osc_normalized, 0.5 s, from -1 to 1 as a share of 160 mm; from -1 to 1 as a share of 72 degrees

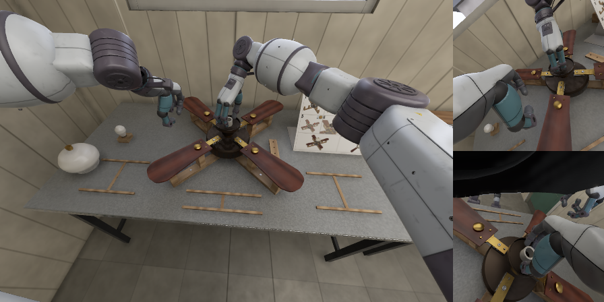R 775 94 194, 0 2 -100, -84 54 1, 43, tips 21 26 153, 34 90 154, 9 90 155. L 640 262 275, 0 0 -100, -100 3 0, 16, tips 24 -32 133, 26 -83 135, 9 -54 93. Base. Camera 217 13 619, 66 11 -75, 16 -99 0

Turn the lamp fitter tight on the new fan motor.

[0.000, 0.000, 0.000, 0.000, 0.000, 0.000, 0.57, 0.000, 0.048, 0.004, 0.000, -0.062, 0.002, 0.000, -0.043, -0.002, 0.000, 0.000, 0.000, 0.000, 0.000, 0.000, 0.73, 0.000, 0.000, 0.000, 0.000, 0.000, 0.000, 0.000, 0.000, 0.000, 0.000, 0.000, 0.000]
